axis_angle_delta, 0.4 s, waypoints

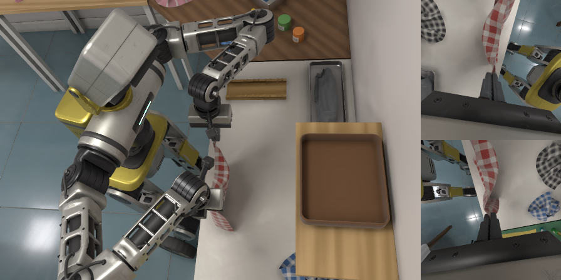R 323 -153 271, -3 12 -99, 97 24 0, 2. L 272 48 272, 3 -12 -99, -97 -25 0, 2. Base. Camera 592 -376 1222, -30 38 -88, 92 34 -17

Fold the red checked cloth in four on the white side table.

right position: -0.2 -0.5 0.4; rotation: -0.84 0.28 -0.47 0.4; gripper: 0.0
left position: -0.3 0.1 0.4; rotation: 0.87 0.40 -0.27 1.0; gripper: 0.0
base: 0.0 0.0 0.0
